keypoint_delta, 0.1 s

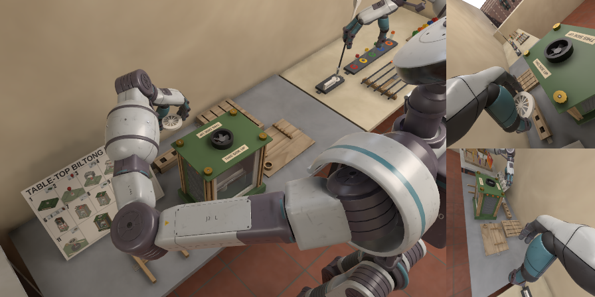R 518 806 1224, 0 100 -1, -100 0 6, 88, tips 21 4 153, 34 112 155, 9 112 155. L -183 938 954, -11 99 12, -76 -1 -66, 69, tips 22 -12 153, 34 -101 155, 9 -102 154. Base. Camera 1241, 0 75 66, 100 0 0

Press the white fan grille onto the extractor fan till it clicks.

R500500499496499501505499501t500500500i500500500m500500500 L539456482513500510491499490t501478498i499513499m500512498 B500500500
